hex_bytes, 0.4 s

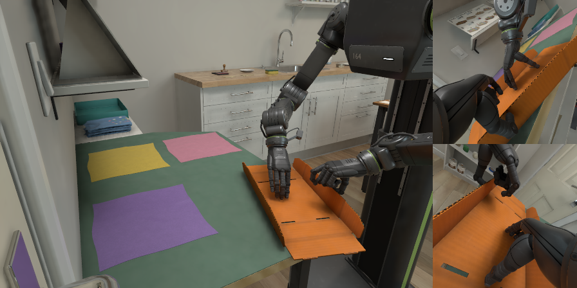R 189 420 712, 0 100 2, -1 2 -100, 81, tips 13 -10 103, 18 89 104, 2 92 105, -10 90 102, -24 88 86. L 282 388 638, -39 92 4, 92 39 -8, 26, tips 13 -13 90, 14 -67 91, 6 -37 63, -8 -33 56, -18 -33 50. Base. Camera 435, 0 37 93, 100 1 0

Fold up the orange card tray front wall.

7F880080F80080080000080080080080080080080E7E28008008008008008008007C8739854800800800B2C80A80C80A800800800800800800800800800800800800800800800
